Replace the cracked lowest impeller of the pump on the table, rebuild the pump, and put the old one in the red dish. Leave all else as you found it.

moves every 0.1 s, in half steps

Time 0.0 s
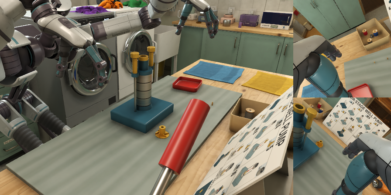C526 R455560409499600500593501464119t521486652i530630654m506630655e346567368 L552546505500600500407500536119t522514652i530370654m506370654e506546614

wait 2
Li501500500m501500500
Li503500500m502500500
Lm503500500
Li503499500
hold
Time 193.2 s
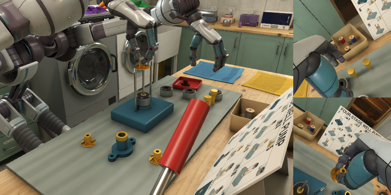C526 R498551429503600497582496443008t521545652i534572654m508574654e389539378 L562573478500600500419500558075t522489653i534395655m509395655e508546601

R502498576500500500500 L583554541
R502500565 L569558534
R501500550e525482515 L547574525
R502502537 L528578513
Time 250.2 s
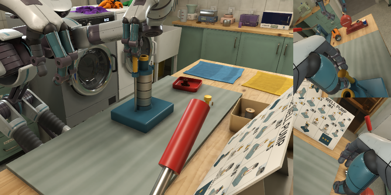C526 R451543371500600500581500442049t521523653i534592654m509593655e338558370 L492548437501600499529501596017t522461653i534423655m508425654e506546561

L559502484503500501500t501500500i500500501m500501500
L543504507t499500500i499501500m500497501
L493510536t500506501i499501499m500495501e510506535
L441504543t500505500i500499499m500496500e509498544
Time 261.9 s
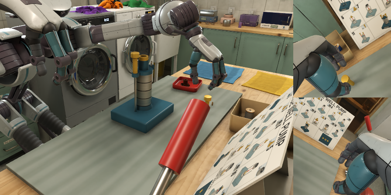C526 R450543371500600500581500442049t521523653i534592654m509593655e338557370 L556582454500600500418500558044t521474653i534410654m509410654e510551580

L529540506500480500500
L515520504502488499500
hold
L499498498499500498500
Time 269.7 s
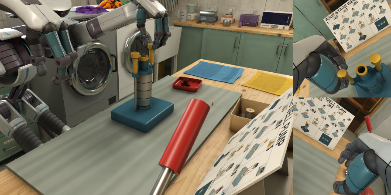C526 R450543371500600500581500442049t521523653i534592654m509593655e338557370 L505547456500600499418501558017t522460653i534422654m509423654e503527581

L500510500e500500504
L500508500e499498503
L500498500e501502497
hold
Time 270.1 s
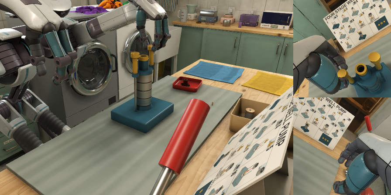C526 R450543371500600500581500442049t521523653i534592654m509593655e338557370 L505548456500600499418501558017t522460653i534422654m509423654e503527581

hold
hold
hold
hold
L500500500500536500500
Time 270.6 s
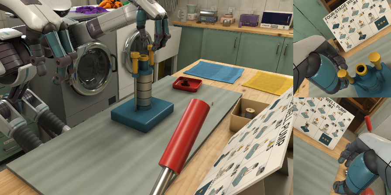C526 R450543371500600500581500442049t521523653i534592654m509593655e338557370 L505548456500600499418501558017t522461653i533423654m509423654e503528581

L501500502500570500500
L501500502498590501500e522562529
L501500502498590501500
L501498502500590500500t501477492m499510496
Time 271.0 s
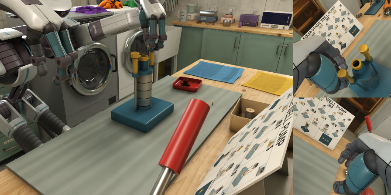C526 R451543371500600500581500442049t521523653i534592654m509593655e338557370 L505548456501600499460501591017t522460653i534422654m509423654e507539586

L503498501500590500500
L502498499501590502500
L502498499501584502500e506540451
L500494500501556502500
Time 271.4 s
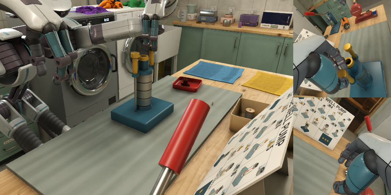C526 R450543371500600500581500442049t521523653i534592654m509593655e338557370 L506548456500600499520501598017t521460653i533422654m508423654e510550579

L500490500
L498490501500504500500
hold
hold
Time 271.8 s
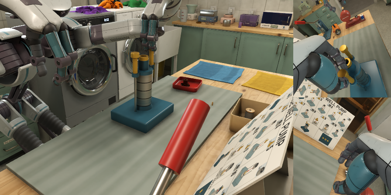C526 R451543371500600500581500442049t521523653i534592654m509593655e338557370 L506548456500600499530501595017t521460653i534422654m508423654e510551577

hold
L534498489t500483495i499510497m500508497
L558502482502500499500t500494498i500503499m500503499
L542506505t499500500i499501500m500497501
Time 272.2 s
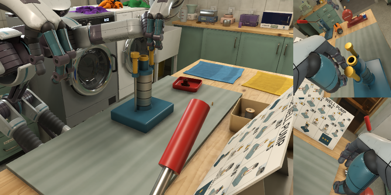C526 R450543371500600500581500442049t521523653i534592654m509593655e337557370 L512547454500600499530501595007t521453651i534422654m508428652e510551574

L492510535t501508502m500493503
L441504543t500508502i500498500m500495501e505504548
L410502530t500505501i500504499m500497501e502496532
L427502499t500504500i500509498m500496500
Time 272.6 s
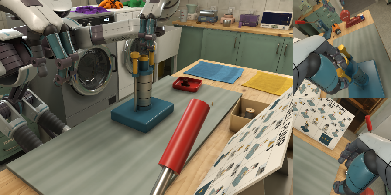C526 R451544370500600500581500442049t521523653i534592654m509593655e338558370 L502548459501600499529501596026t521462653i534419655m508413657e510551580

L462504469503502501500
L527504453t500503500m500503498
L571506454i500499500m501500500
L585504483e497500479
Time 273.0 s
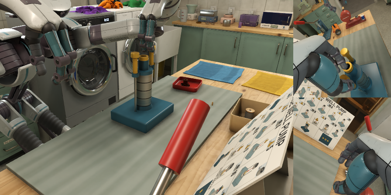C526 R450543371500600500581500442049t521523653i534592654m509593655e338557370 L507547452500600500529500596036t530475654i534419655m509419654e509550573

L574508512e501502511
L523506540t494492499m500499500
L467500553t499498500
L424498541
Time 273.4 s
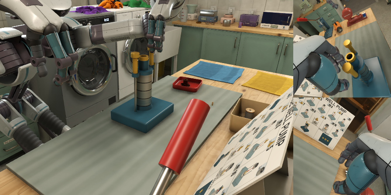C526 R451544370500600500581500442049t521523653i534592654m509593655e337557370 L509548458500600500529500596032t521465653i534408656m509418654e510551577

L409500518t501501500
Re498500501 L437500487i499510498e498490490
L480500461i500502499m501508498
L539500451
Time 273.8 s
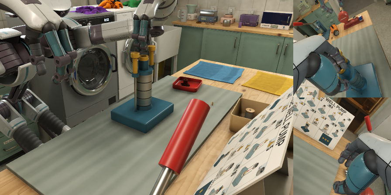C526 R450543371500600500581500442049t521523653i534592654m509593655e337557370 L500548455500600500529500596027t521466653i534419654m509418654e510550577

L576502459i500499500m500501500
L582504491m500499500
L564506519t490490498e502502514
L509502544t497495499
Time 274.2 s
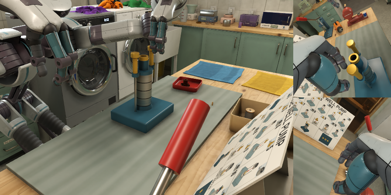C526 R451544370500600500581500442049t521523653i534592654m509593655e337557370 L514549454499600500529500596028t521466653i534419654m509418654e509551573

L456496553t500499500
L420498537
L411500512
L444500479i500509499m501506499e497490484
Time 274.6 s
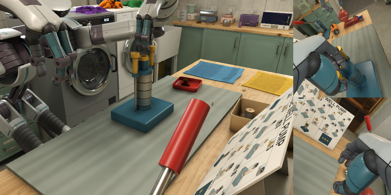C526 R450543370500600500581500442049t521523653i534592654m509593655e337557370 L500548459501600500529500596029t521466653i534418654m509415655e510552580

L493500457i500502500m500507498
L550502451i500500501m500502500
L580506463i500499500
L581504498i500499500m500499500
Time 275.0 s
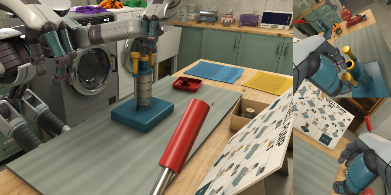C526 R450543371500600500581500442049t521523653i534592654m509593655e337557370 L509548452500600500529500596033t524472654i534419655m509418654e509550572

L556506525t492490498e503502521
Re504506498 L498500547t498496499
L445496552t500499500
L415498530
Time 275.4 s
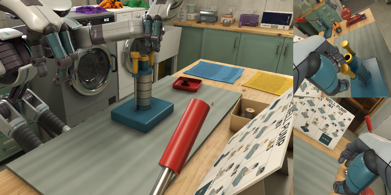C526 R451544370500600500581500442049t521523653i534592654m509593655e338557370 L507548459500600499529500596033t521466653i534409656m509415655e510551578

L417500505i500512498
L453500475m501508499
L507500453i500501500m500505499e494488454
Re498498501 L559502451m500501500e493490452
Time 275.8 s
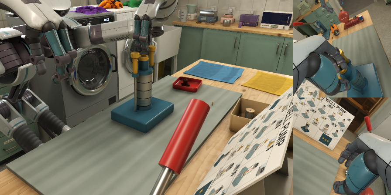C526 R450543371500600500581500442049t521523653i534592654m509593655e338557370 L501548454500600500529500596029t524468654i534419654m509418654e510550576

L582504469e496496467
L577506504t492495499e501506497
L545504530t493490498e504508527
Re504504498 L486500551t499498499e510510550
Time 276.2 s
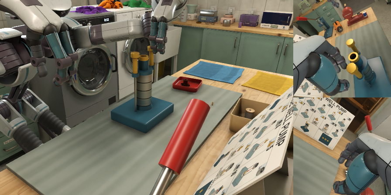C526 R451544370500600500581500442049t521523653i534592654m509593655e337557370 L513549456499600500529500596027t520466653i534418655m509418654e510550574

L438496551e506506550
L412498525t501501500e503504530
L426498501i500512498e499494503
L478502486m501509498e499498483
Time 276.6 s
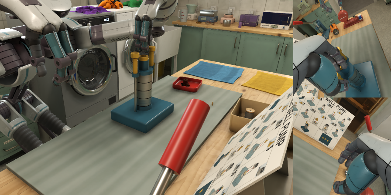C526 R450543371500600500581500442049t521523653i534592654m509593655e338557370 L499548459501600500529500596028t521466653i534419655m509416655e510551580

L537498481i500501500m500504499e498496472
L550506484i500499500m500501500e499504483
L528502489
hold
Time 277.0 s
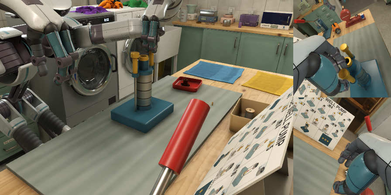C526 R451543370500600500581500442049t521523653i534592654m509593655e337556370 L507549456500600500529500596028t521466653i534418654m509418654e510550577

hold
hold
hold
L502502499
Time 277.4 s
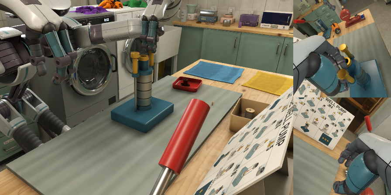C526 R450543371500600500581500442049t521523653i534592654m509593655e337557370 L506549456500600500529500596028t521466653i534418654m509418654e510551577

L502502499
hold
hold
hold
hold
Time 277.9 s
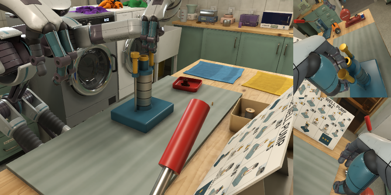C526 R450543371500600500581500442049t521523653i534592654m509593655e337557370 L506549456500600500529500596028t521466653i534418654m509418654e510551576

L465500505500492500500
L438500509500484500500
L461498487500480500500
L517498466500478500500
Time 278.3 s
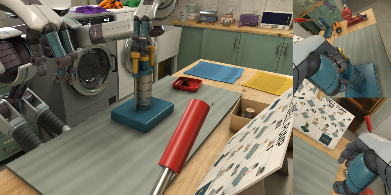C526 R450543371500600500581500442049t521523653i534592654m509593655e337557370 L499549456500600500521500598028t521466653i534418654m509418654e510550579

Re498500501 L567502465500480500500e495486480
Re506506499 L589504488500480500500e501490502
L576506522500480500500t491495499e502500532
L539506542498480501500t491489498e504504551
